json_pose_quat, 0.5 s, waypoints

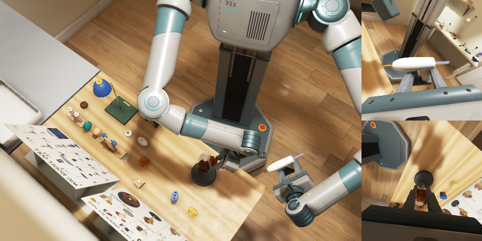R 480 33 151, 1 -35 -94, 100 3 0, 29. L 415 282 194, -83 -19 -52, -50 66 56, 47. Base. Camera 978 92 1423, -44 -18 -88, -32 95 -3
{"right": {"position": [0.480, 0.033, 0.151], "rotation": [0.126, 0.685, 0.706, -0.125], "gripper": 0.029}, "left": {"position": [0.415, 0.282, 0.194], "rotation": [0.474, 0.397, -0.777, -0.121], "gripper": 0.047}, "base": [0.000, 0.000, 0.000]}

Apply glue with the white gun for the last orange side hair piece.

{"right": {"position": [0.480, 0.022, 0.146], "gripper": 0.021}, "left": {"rotation": [0.474, 0.396, -0.777, -0.122], "gripper": 0.046}}
